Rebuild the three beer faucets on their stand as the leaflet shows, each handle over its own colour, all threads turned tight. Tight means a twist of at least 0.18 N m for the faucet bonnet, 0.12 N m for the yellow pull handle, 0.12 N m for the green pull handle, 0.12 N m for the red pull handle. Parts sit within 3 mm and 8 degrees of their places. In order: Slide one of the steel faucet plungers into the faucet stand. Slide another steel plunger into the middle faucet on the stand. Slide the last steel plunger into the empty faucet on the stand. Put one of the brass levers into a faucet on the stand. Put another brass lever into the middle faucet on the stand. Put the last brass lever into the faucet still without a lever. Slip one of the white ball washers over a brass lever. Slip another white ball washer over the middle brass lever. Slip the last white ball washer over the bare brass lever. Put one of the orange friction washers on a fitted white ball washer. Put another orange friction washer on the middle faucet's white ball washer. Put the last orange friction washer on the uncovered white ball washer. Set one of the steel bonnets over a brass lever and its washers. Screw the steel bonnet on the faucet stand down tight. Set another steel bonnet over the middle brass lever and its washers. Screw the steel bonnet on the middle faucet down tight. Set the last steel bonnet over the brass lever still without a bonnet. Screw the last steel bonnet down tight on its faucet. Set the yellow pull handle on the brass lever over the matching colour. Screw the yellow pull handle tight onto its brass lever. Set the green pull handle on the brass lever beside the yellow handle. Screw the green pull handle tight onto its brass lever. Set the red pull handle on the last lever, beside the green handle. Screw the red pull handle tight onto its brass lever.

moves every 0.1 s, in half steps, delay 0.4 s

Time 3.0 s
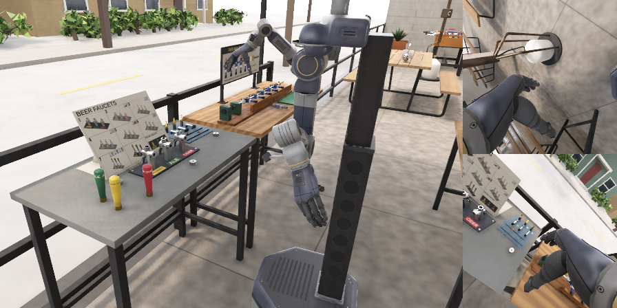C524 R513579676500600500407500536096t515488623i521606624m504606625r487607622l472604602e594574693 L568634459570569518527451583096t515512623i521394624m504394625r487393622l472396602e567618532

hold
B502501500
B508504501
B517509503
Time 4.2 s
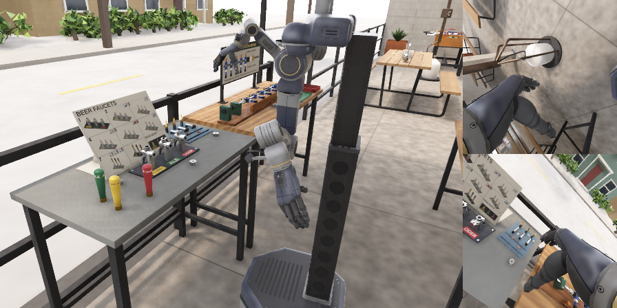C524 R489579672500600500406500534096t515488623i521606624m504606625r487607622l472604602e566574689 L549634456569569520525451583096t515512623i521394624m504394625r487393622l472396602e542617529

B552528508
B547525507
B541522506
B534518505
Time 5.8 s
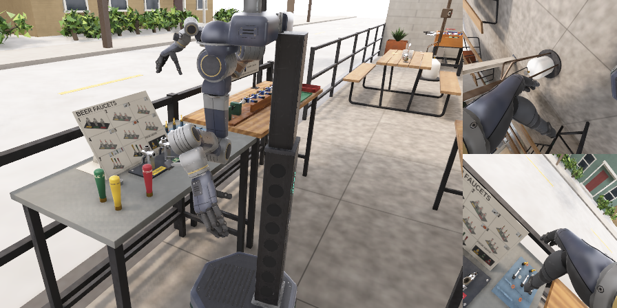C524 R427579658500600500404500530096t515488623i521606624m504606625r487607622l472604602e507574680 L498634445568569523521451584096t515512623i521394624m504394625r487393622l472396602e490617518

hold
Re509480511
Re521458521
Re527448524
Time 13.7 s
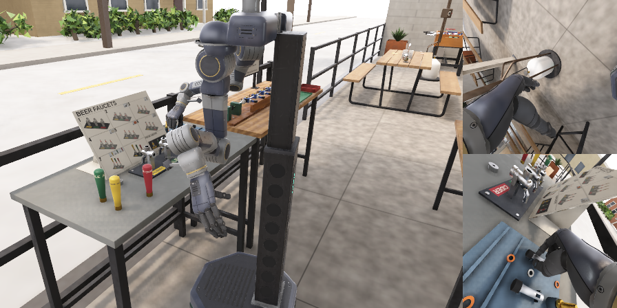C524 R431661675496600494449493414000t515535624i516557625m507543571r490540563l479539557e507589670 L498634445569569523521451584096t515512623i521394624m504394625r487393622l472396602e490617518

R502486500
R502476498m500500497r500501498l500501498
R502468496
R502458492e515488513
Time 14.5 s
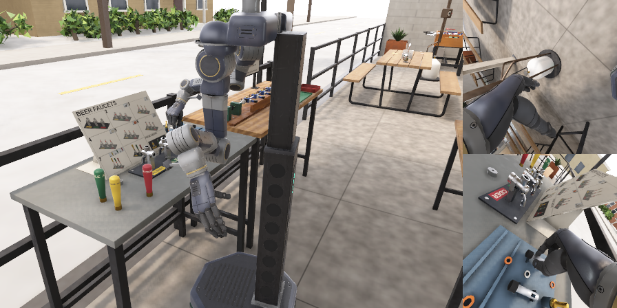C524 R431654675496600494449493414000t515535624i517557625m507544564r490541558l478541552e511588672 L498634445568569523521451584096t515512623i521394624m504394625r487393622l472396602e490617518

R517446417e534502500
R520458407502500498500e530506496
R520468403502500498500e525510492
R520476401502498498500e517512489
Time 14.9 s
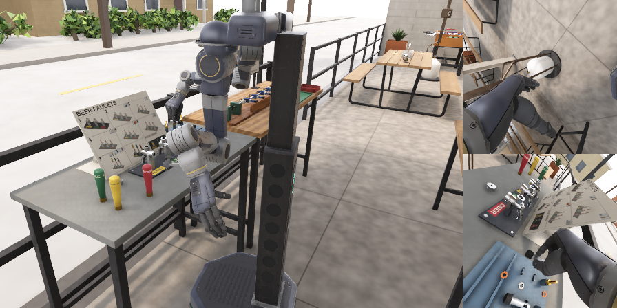C524 R433641665498600496449496414001t515535624i516557625m507545563r490542557l478542551e518588673 L498634445568569523521451584096t515512623i521394624m504394625r487393622l472396602e490617518

R520482399502498498500e509514489 Le502500500
R518488397e503516488
R518494397502500498500 Le502502498
R518496399
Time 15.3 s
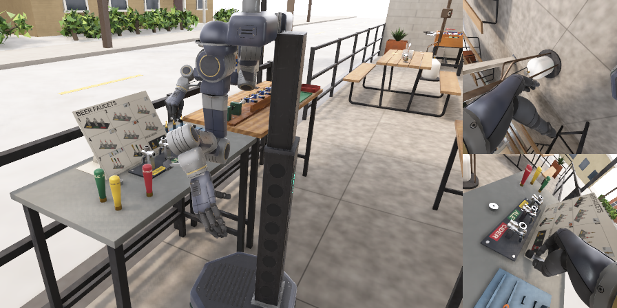C524 R437634644499600499450498414001t515535624i516557625m507545563r490542556l478542551e524590672 L498634445568569523521451584096t515512623i521394624m504394625r487393622l472396602e489617519

R516500399502498500500
R514504399502498500500
R514506397502500498500
R512508397502500498500
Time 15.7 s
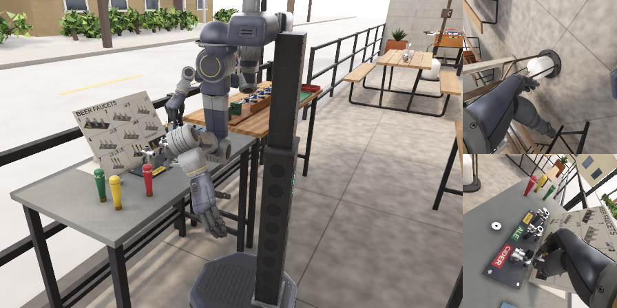C524 R441632622500600501450501413001t515535624i516557625m507545563r490542556l478542551e523593669 L498634445568569523521451584096t515512623i521394624m504394625r487393622l472396602e490618518

R510512398
R508516398502500500500
R506520398502498498500
R498524404502498498500
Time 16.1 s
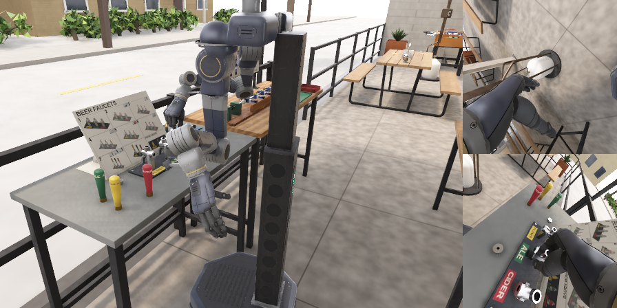C524 R444634599501600503451503413001t515535624i516557625m507545563r490542556l478542551e516598664 L498634445568569523521451584096t515512623i521394624m504394625r487393622l472396602e490618518

R490526411502500500500e443514454
R483528427502500500500
R473530450
R468526474
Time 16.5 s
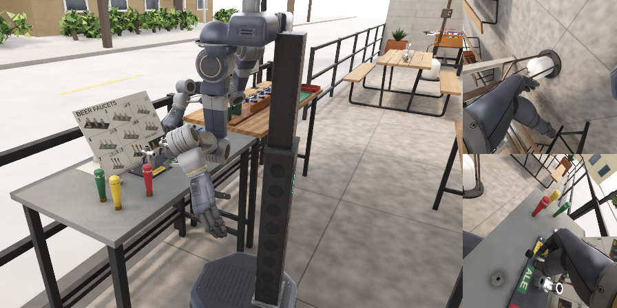C524 R444638577503600505451506413001t515535624i516557625m507545563r490542556l478542551e504604654 L498634445569569523521451584096t515512623i521394624m504394625r487393622l472396602e490618518

R468520498500500500500
R471514510
R479510513500500502500
R487506509
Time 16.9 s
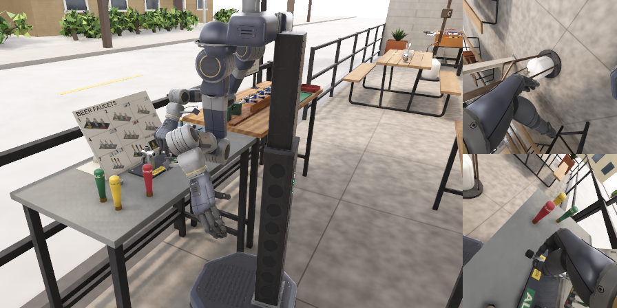C524 R439645564504600506452507413001t515535624i516557625m507545563r490542556l478542551e494604646 L497634444569569523521451584096t515512623i521394624m504394625r487393622l472396602e490618518

hold
hold
hold
hold
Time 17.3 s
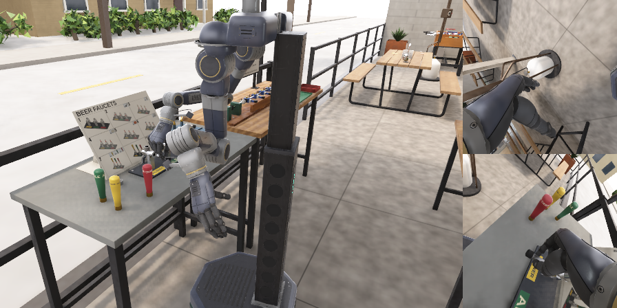C524 R434648566504600506452507413001t515535624i516557625m507545563r490542556l478542551e491603646 L498634445569569523521451584096t515512623i521394624m504394625r487393622l472396602e490618518

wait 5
R498498504
R492496505
R492496505
R494498504
R496500504
R496498504
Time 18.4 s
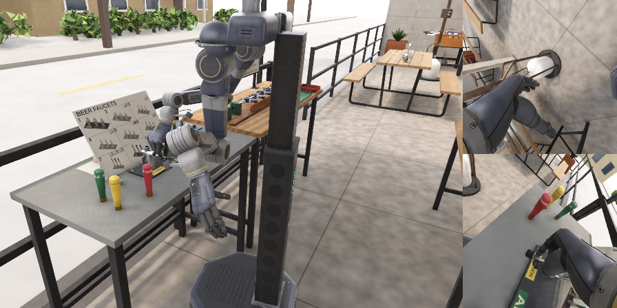C524 R433648567503600506452507413001t515535624i516557625m507545563r490542556l478542551e491603646 L498634445569569523521451584096t515512623i521394624m504394625r487393622l472396602e490618518

R498498504
R498500504
hold
hold
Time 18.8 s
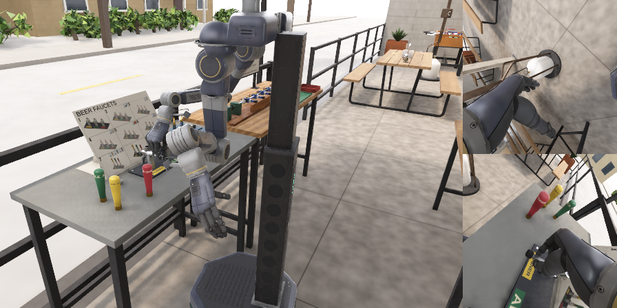C524 R431647567503600506452507413001t515535624i516557625m507545563r490542556l478542551e490602646 L498634445569569523521451584096t515512623i521394624m504394625r487393622l472396602e490618518

hold
R498498504
R492498507
R487498509
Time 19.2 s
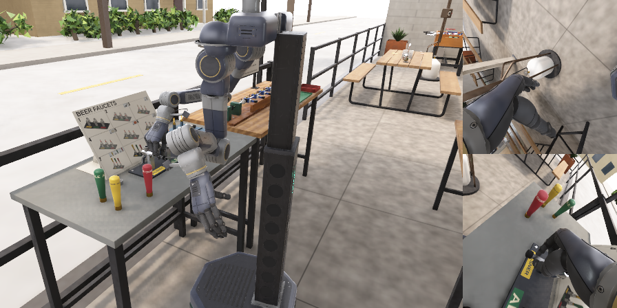C524 R430647568503600506452507413001t515535624i516557625m507545563r490542556l478542551e490602647 L498634445569569523521451584096t515512623i521394624m504394625r487393622l472396602e490618518

R485498509
R488498507
R490498507
R494498506
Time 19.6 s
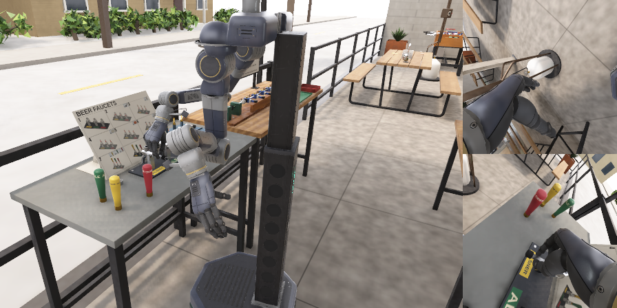C524 R428647569503600506452507413000t515535624i516557625m507545563r490542556l478542551e489601647 L498634445569569523521451584096t515512623i521394624m504394625r487393622l472396602e490618518

R496498504
hold
hold
hold
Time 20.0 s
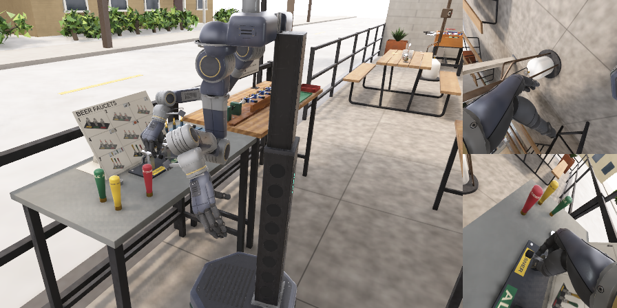C524 R425647570503600506452507413000t515535624i516557625m507545563r490542556l478542551e487601647 L498634445569569523521451584096t515512623i521394624m504394625r487393622l472396602e490618518

Rt501505498i501494498
Rt499500500i500499500
Rt500499500i500502500
Rt500498500i499503500
Rt501497500i500504500
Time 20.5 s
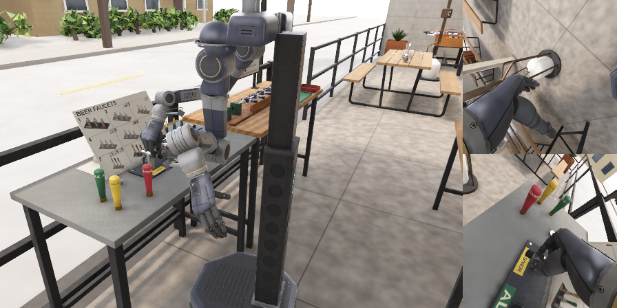C524 R425647571503600506452507413001t515535624i516557625m507545563r490542556l478542551e487600647 L498634445569569523521451584096t515512623i521394624m504394625r487393622l472396602e490618518

Rt500492500i499508500m500500502r500499502l500499501
Rt500494500m500497504r500497503l500500503
Rt500496500m500499507r500499506l500499504
Ri500502500m500500504r500500504
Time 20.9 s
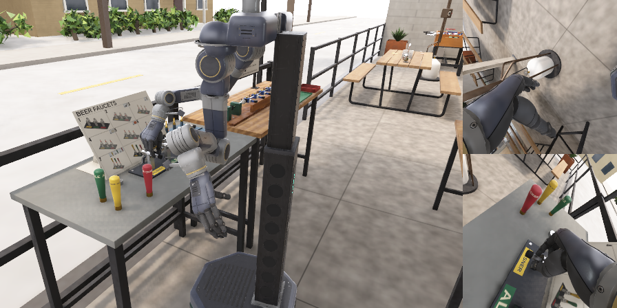C524 R425647571503600506452507413005t515532624i516560626m507545563r490542556l478542551e487600647 L498634445569569523521451584096t515512623i521394624m504394625r487393622l472396602e490618518

Rt500499500m500500503r500500503l501497504
Rm500500502r500500502l501498503
Rr500500502l501499503
Rm499500502r500500502
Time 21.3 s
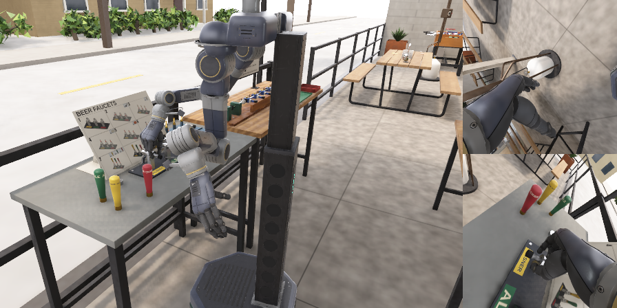C524 R425647571503600506452507413014t515527624i515568626m507543569r490540562l478541555e487600647 L498634445569569523521451584096t515512623i521394624m504394625r487393622l472396602e490618518

Rm499500502r500500502
Rm500500502r500500502
R508500499m500500502
R516500493496500502500m500501502
R525500490494500504500e522510503
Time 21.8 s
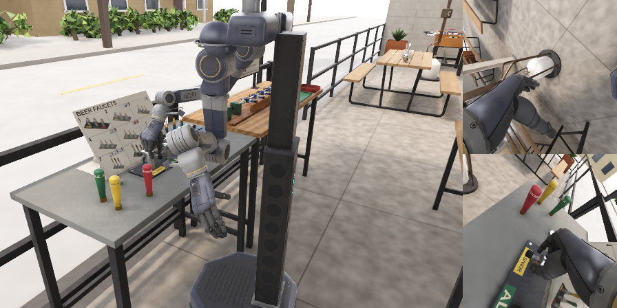C524 R425647571503600506452507413014t515526624i515568626m506543572r490540565l479539559e487600647 L498634445569569523521451584096t515512623i521394624m504394625r487393622l472396602e490618518

R529498488494500504500
R529500486494500504500
R527502482
R519500479498500502500
R507500476498500502500
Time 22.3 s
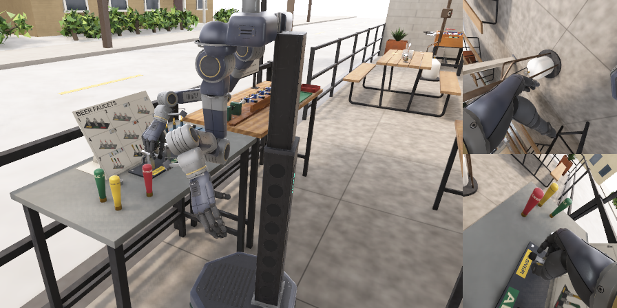C524 R429647569502600504452504413015t515526624i515568626m506543574r490540566l479539559e491603647 L498634445569569523521451584096t515512623i521394624m504394625r487393622l472396602e490618518

R499502478
R495500484
R491498491
R490498501
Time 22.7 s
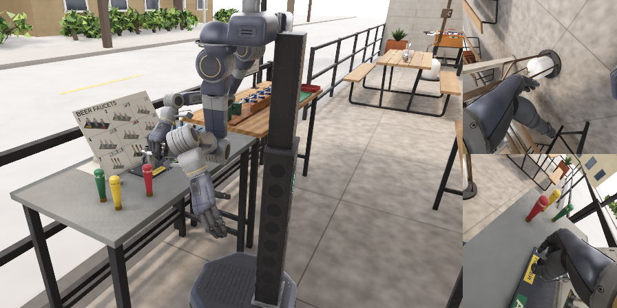C524 R433647564500600500452500413015t515526624i515568626m506543574r490540566l479539559e494605645 L498634445569569523521451584096t515512623i521394624m504394625r487393622l472396602e490618518

R490496507
R489496509
R487498509
R487498509
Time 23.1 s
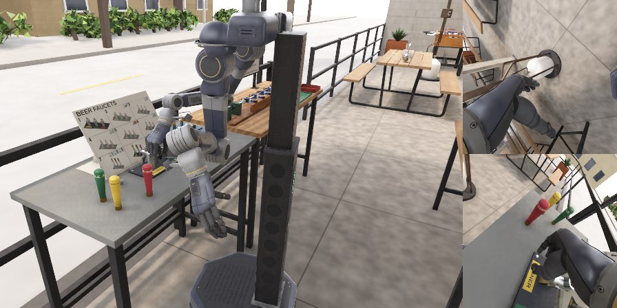C524 R431648561500600500451500413015t515526624i515568626m506543574r490540566l479539559e491604644 L498634445569569523521451584096t515512623i521394624m504394625r487393622l472396602e490618518

R487498509
R489498509
R494500508
R496500504
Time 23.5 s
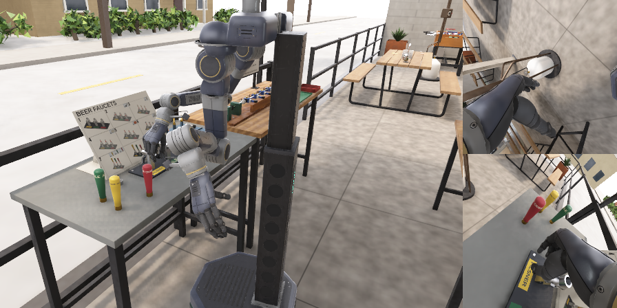C524 R428647563500600500451500413015t515526624i515568626m506543574r490540566l479539559e490603645 L498634445568569523521451584096t515512623i521394624m504394625r487393622l472396602e490618518

R496498504
R500498502
hold
hold
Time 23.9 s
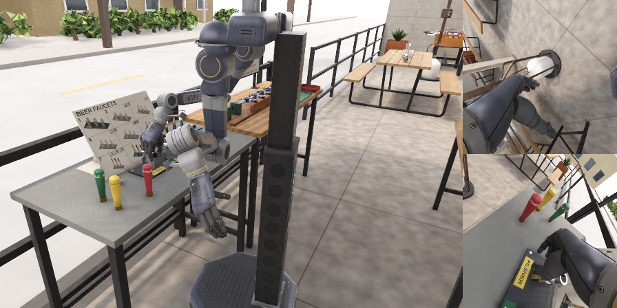C524 R426647565500600500451500413015t515526624i515568626m506543574r490540566l479539559e489602645 L498634445569569523521451584096t515512623i521394624m504394625r487393622l472396602e490618518

R508484495t498500500
R517470491
R516462505t499500500
R512460527e505490522
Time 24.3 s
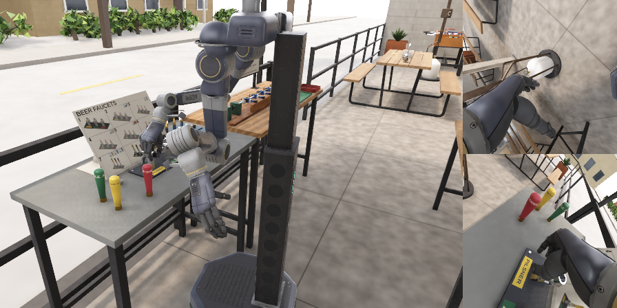C524 R425647565500600500451500413015t516526624i515568626m506543574r490540566l479539559e488602645 L498634445569569523521451584096t515512623i521394624m504394625r487393622l472396602e490618518

R510462557t501500500e522490535
R511466581498502500500e539494543
R512472595e551494543
R514478601e556494540
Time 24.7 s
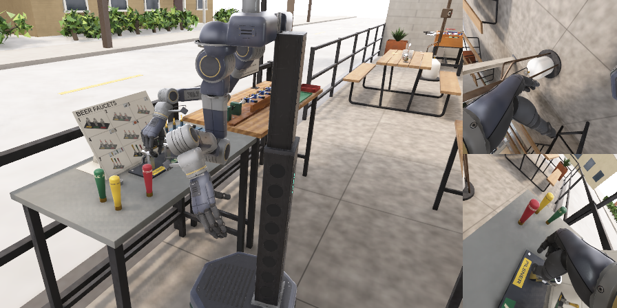C524 R428640566499600500451500413015t514526624i515568626m506543574r490540566l479539559e489601647 L498634444569569523521450584096t515512623i521394624m504394625r487393622l472396602e490618518

R514484603500500500500e556492536
R512490603498500500500e556492534
R511494605498500500500
R513498605
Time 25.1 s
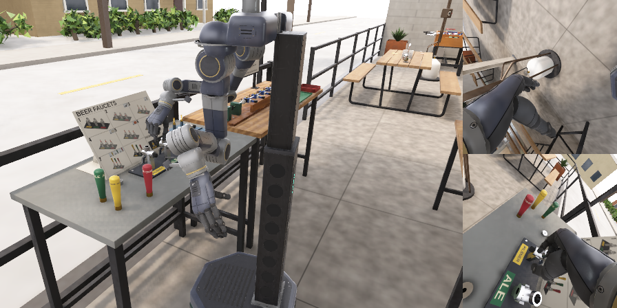C524 R430633586499600499450499413015t515526624i515568626m506543574r490540566l479539559e500600656 L498634445569569523521451584096t515512623i521394624m504394625r487393622l472396602e490617518

R514502603500500500500
R514504603
R512508603500500500500e533486518
R512512603e529484518 Le494500502
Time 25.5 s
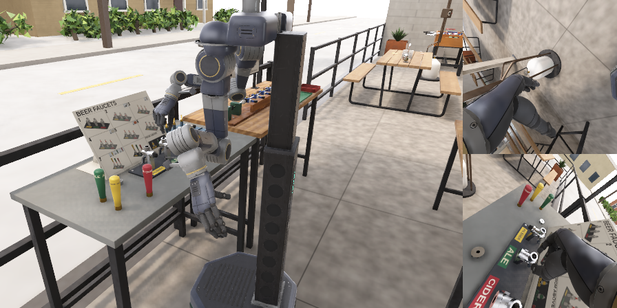C524 R432632609498600498450497413015t515526624i515568626m506543574r490540566l479539559e513599662 L498634445569569523521450584096t515512623i521394624m504394625r487393622l472396602e491618518

R512514603498502500500e523486515
R512516601e517486513
R514518601e509484515
R514522599500500500500e503484514
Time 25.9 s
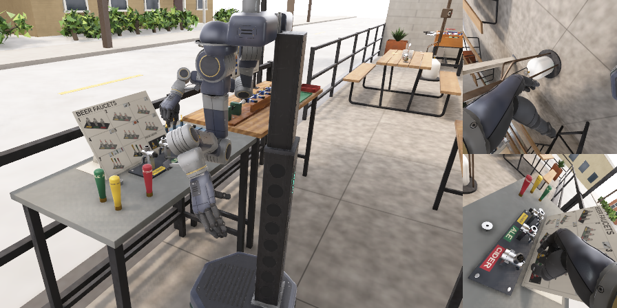C524 R434634632498600497450496413015t515526624i515568626m506543574r490540566l479539559e521596666 L498634445569569523521451584096t515512623i521394624m504394625r487393622l472396602e490618518

R512526599500500502500e497484514
R512530597500500502500e489482515
R510532597500502500500e481482517 Le504502498
R510534591500502500500e473482516
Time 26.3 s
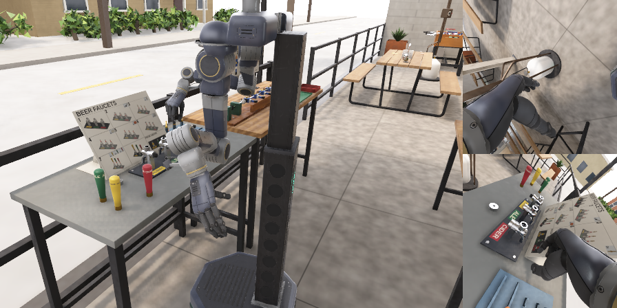C524 R437638655498600496449495414015t515526624i515568626m506543574r490540566l479539559e523593669 L498634445568569523521451584096t515512623i521394624m504394625r487393622l472396602e490617518

R511536579e471482512
R510534567500500502500e467484510
R507528549
R506522534
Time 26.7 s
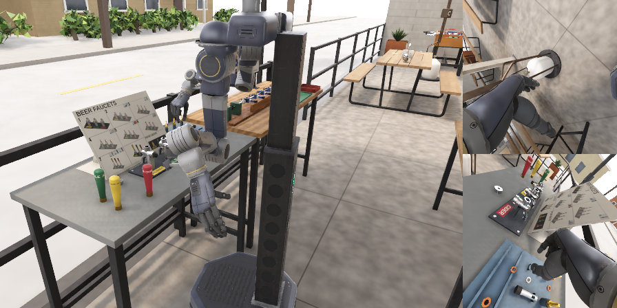C524 R439646677497600494449494414015t515526624i515568626m506543574r490540566l479539559e519589672 L498634445569569523521451584096t515512623i521394624m504394625r487393622l472396602e490618518

R504516524
R503512516
R501506508
R502500502
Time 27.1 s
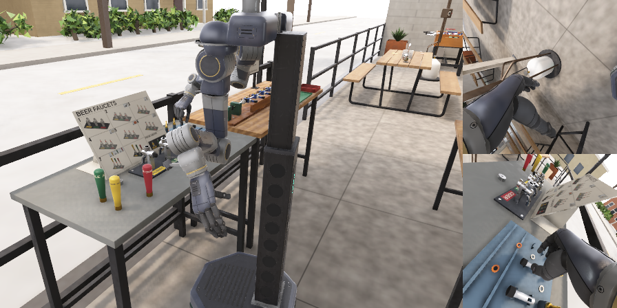C524 R440652689496600494449493414015t515526624i515568626m506543574r490540566l479539559e513586674 L498634445569569523521451584096t515512623i521394624m504394625r487393622l472396602e491618518

hold
hold
hold
hold
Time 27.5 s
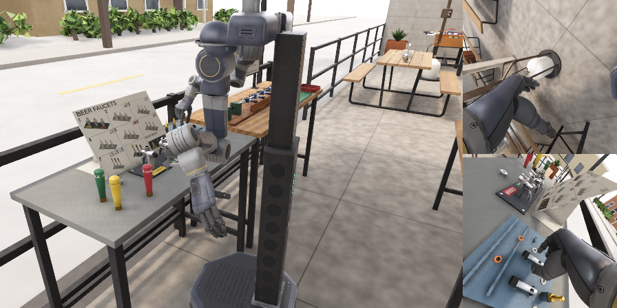C524 R440654691496600494449493414015t515526624i515568626m506543574r490540566l479539559e510585674 L498634445568569523521451584096t515512623i521394624m504394625r487393622l472396602e491618518

hold
R500498496
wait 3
R496510494
R493522490
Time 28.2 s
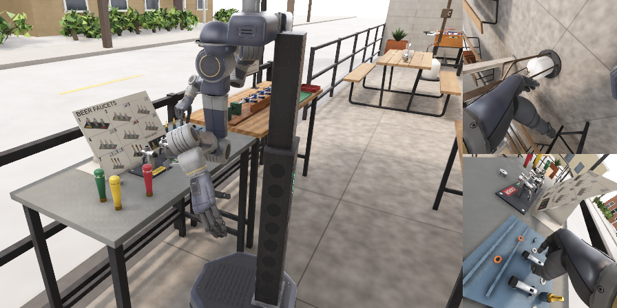C524 R440654691496600494449493414015t515526624i515568626m506543574r490540566l479539559e511586674 L498634445568569523521451584096t515512623i521394624m504394625r487393622l472396602e491618518

R495526490
R498524494
R498518496
R500512498
R502506498500500500500
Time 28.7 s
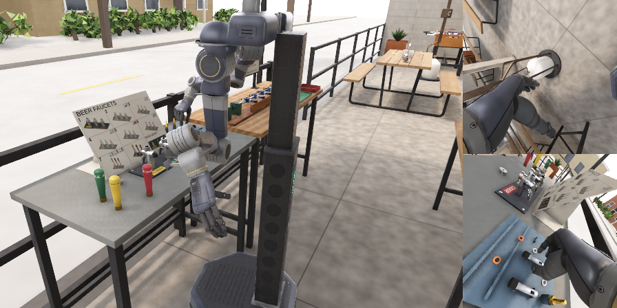C524 R439657690496600494449493414015t515526624i515568626m506543574r490540566l479539559e508587673 L498634445568569523521451584096t515512623i521394624m504394625r487393622l472396602e491618518

R502502498
hold
hold
Rt500504500i500495500
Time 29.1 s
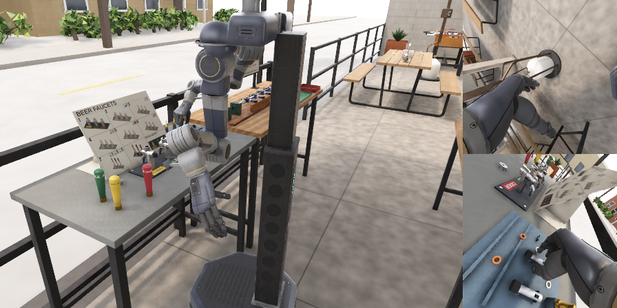C524 R439661689496600494449493414015t515526624i515568626m506543574r490540566l479539559e506587672 L498634445568569523521451584096t515512623i521394624m504394625r487393622l472396602e491618518

Ri500494500
Rt500504500i500494500
Rt500504500i501494500
Ri501494500
Rt500504500i501494500
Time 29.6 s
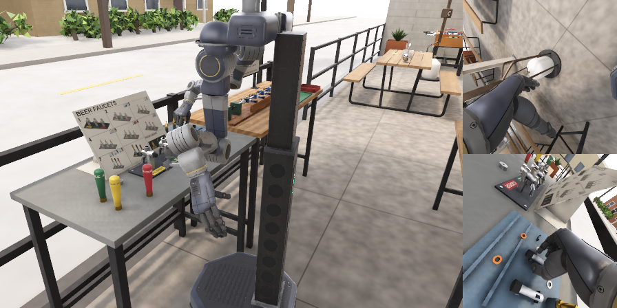C524 R439662689496600494449493414010t515528624i515564626m506544574r490540566l479539559e506587672 L498634445568569523521451584096t515512623i521394624m504394625r487393622l472396602e491618518

Rt499504500i500494500
Rt500504500i500498499
Rt500503499i501494498
Rt501507497i502490496m500500498r500500498l500501498
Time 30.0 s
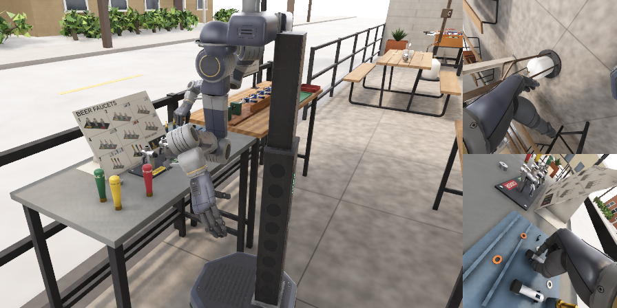C524 R439662689496600494449493414003t515532624i516558626m506544574r490540566l479539559e506587672 L498634445568569523521451584096t515512623i521394624m504394625r487393622l472396602e491618518

Rt501511496i502487495m500500497r500500497l501500497
Rm500500497r500500497l501500497
Ri502488496m500500497r500500497l501500498
Rt501511497m500500497r500500497l500500498
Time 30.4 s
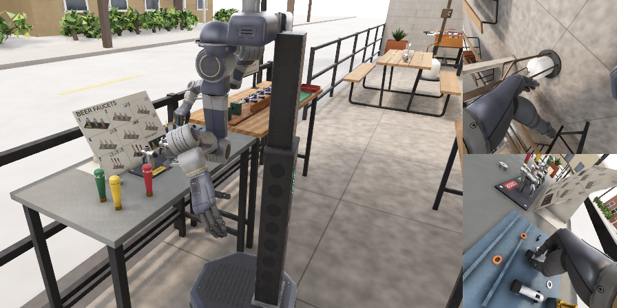C524 R439662689496600494449493414001t515533624i516556626m506544574r490540566l479539559e506587672 L498634445568569523521451584096t515512623i521394624m504394625r487393622l472396602e491618518

Rm500500497r500500497l500500498
R502496498
R502488498m500500497r500501497l500501498
R502480498
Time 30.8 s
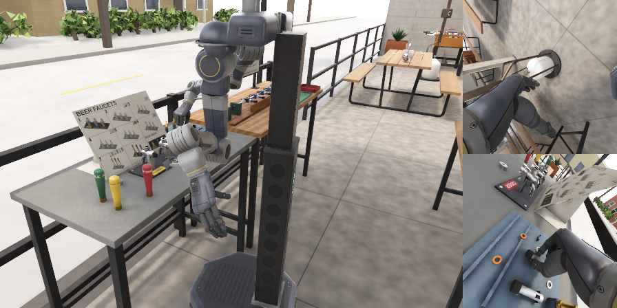C524 R439662689496600494449493414001t515534624i516555626m506544570r490540562l479539555e506587672 L498634445568569523521451584096t515512623i521394624m504394625r487393622l472396602e491618518

R502474496
R505468488m500500497r500501498l500501498
R508464472e540504504
R513462457502500498500
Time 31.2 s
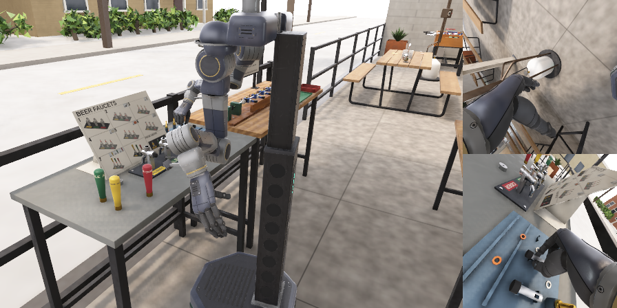C524 R439660689496600494449493414001t515533624i516555626m506544566r490541558l479540553e507587672 L498634445569569523521451584096t515512623i521394624m504394625r487393622l472396602e491618518

R518462437m500501499r499501499l500501500
R523464423502500498500
R523464413
R524464407502498498500e548520477
